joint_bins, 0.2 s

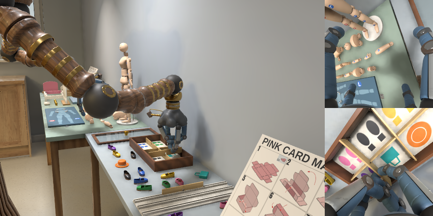R joints 32 45 -74 82 43 -96 37, 707 -124 54, -1 0 -100, 100 8 -1, 0, tips 0 34 114, 9 0 177, 0 -8 139, -9 0 177. L joints 107 69 -129 144 8 -81 165, 447 467 180, 52 35 -78, 45 -89 -10, 195, tips 0 110 179, 110 0 179, 0 -110 179, -110 0 179. Torso joints 460. Base. Camera 278 -1301 500, 30 93 -21, 95 -31 0

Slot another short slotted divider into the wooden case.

127 128 128 127 128 128 128 0 128 128 128 128 128 128 128 128 128 128 128 128 128 128 128 128 128 128 128 255 128 128 128 128 128 128 128 128 128 128 128 128 128 128 128 128
